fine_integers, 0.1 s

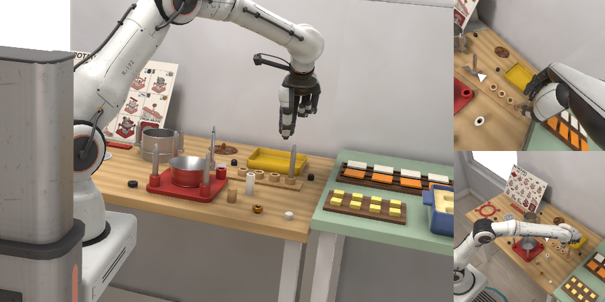R 652 -392 176, -1 1 -100, 100 0 -1, 28, tips 21 42 177, 34 91 178, 9 91 178, -14 57 94, -30 56 84. Base. Camera -944 -441 596, 95 13 -30, 16 -98 8
65152,-39235,17551,-22081,-22156,55,2798,2128,4182,17674,3370,9095,17837,903,9124,17823,-1380,5678,9364,-3016,5575,8420,0,0,0

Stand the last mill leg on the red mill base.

67150,-41392,16374,-22212,-22249,57,2806,2144,4216,17670,3368,9100,17835,901,9130,17820,-1390,5755,9280,-2978,5580,8435,-1,-4,0
